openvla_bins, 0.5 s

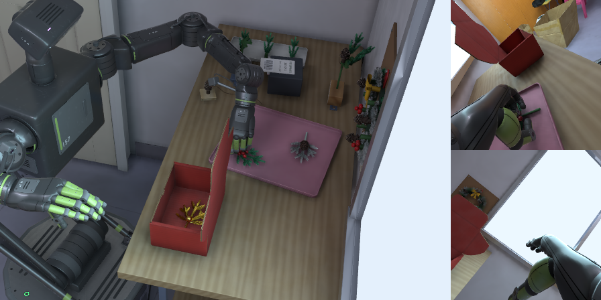R -289 131 1172, 62 64 46, 77 -36 -53, 96, tips 15 -12 123, 21 106 124, 4 106 125, -13 107 122, -28 104 102. L 24 -6 1744, -5 72 70, 19 -68 71, 11, tips 18 -28 106, 17 -65 108, 7 -43 74, -10 -41 66, -22 -40 59. Base. Camera 2051, 5 -71 -70

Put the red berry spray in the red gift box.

128 128 128 128 128 128 255 128 128 128 128 128 128 128 128 128 128 128 128 128 128 128 128 137 131 129 127 129 28 128 128 128 128 128 128 128 128 128 128 128 128 128 128 128 128 128 128
